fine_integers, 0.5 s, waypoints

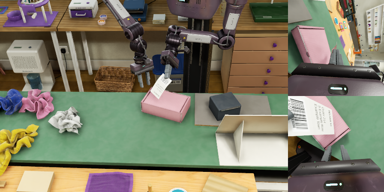R 471 -124 116, 18 19 -97, 81 -59 3, 30. L 454 -9 179, 88 16 -45, 47 -33 82, 0. Base. Camera 1715 451 1203, -69 -32 -65, -39 92 -5
47077,-12410,11647,-26960,-13730,-3778,2964,45375,-889,17862,18250,14291,12665,20,0,0,0

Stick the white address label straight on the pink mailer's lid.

47089,-12693,11588,-26949,-13720,-3777,2964,45401,-1182,17850,18258,14290,12681,0,1713,-10619,2170
